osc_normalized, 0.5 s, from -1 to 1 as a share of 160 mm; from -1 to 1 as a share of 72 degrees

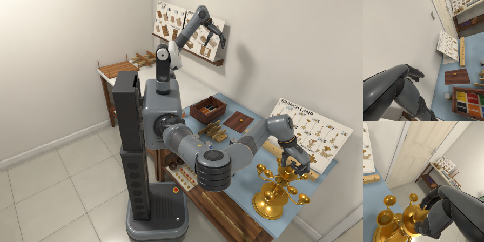R 565 -322 308, 0 0 -100, 83 -56 0, 34, tips 17 21 123, 26 71 124, 6 71 124, -13 41 61. L 399 548 497, 1 0 -100, -98 20 -1, 96, tips 17 13 122, 29 -106 123, 6 -107 125, -18 -107 121. Base. Camera 40 -809 966, 10 77 -63, 100 -8 5

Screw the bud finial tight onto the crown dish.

[0.000, 0.006, 0.002, 0.000, -0.003, 0.633, 0.54, -0.001, 0.051, 0.006, -0.008, -0.045, 0.006, 0.000, -0.035, 0.006, 0.001, -0.007, 0.032, 0.000, 0.000, 0.000, 0.000, 0.000, 0.000, -1.00, 0.000, 0.000, 0.000, 0.000, 0.000, 0.000, 0.000, 0.000, 0.000, 0.000, 0.000, 0.000, 0.000, 0.000, 0.000]
